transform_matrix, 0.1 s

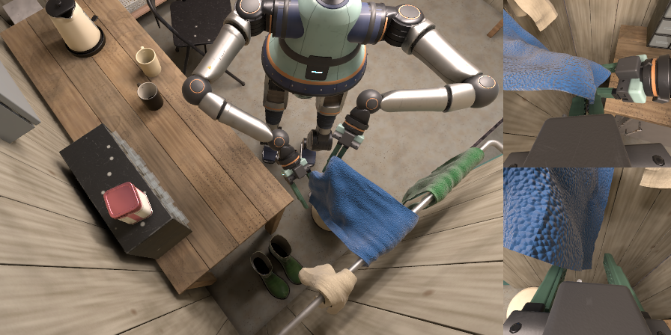R 561 18 203, 65 57 -50, 65 -76 -1, 49. L 489 45 300, 70 -35 -62, -45 -89 0, 3. Camera 813 -138 1224, -32 -5 -95, -10 99 -2
right matrix: 0.390 0.648 0.655 0.561 0.315 -0.762 0.566 0.018 0.865 -0.015 -0.501 0.203; gripper: 0.049
left matrix: 0.553 -0.448 0.702 0.489 -0.281 -0.894 -0.350 0.045 0.785 -0.004 -0.620 0.300; gripper: 0.003

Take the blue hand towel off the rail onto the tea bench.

right matrix: 0.389 0.647 0.656 0.564 0.315 -0.762 0.566 0.021 0.866 -0.014 -0.500 0.202; gripper: 0.012
left matrix: 0.552 -0.451 0.702 0.489 -0.282 -0.893 -0.352 0.045 0.785 -0.004 -0.620 0.300; gripper: 0.000
